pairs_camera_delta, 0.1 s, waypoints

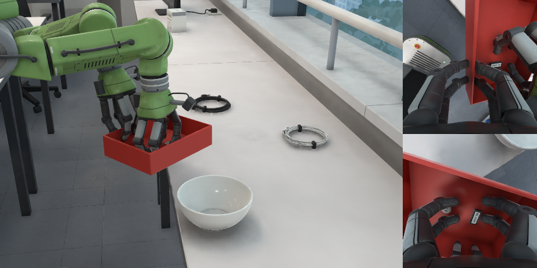R -92 40 1066, 4 92 39, -38 38 -85, 36, tips 18 -25 131, 18 27 130, -18 27 130, -18 -27 130. L -171 -3 1098, 22 95 21, 73 -2 -68, 0, tips 18 6 146, 18 -7 145, -18 -8 145, -18 6 146. Camera 565, 1 -91 -42

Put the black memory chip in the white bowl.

R: position x=+0 y=+4 z=+2 rotation rx=+0.0 ry=+0.2 rz=-0.4 grip=-24 thumb thumb_x=+0 thumb_y=+9 thumb_z=+0 index index_x=+0 index_y=-16 index_z=+0 middle middle_x=+0 middle_y=-16 middle_z=+0 ring ring_x=+0 ring_y=+16 ring_z=+0 | L: position x=+0 y=+0 z=+0 rotation rx=-0.1 ry=+0.1 rz=-0.2 thumb thumb_x=+0 thumb_y=-26 thumb_z=-16 index index_x=+0 index_y=+35 index_z=-24 middle middle_x=+0 middle_y=+36 middle_z=-24 ring ring_x=+0 ring_y=-36 ring_z=-27
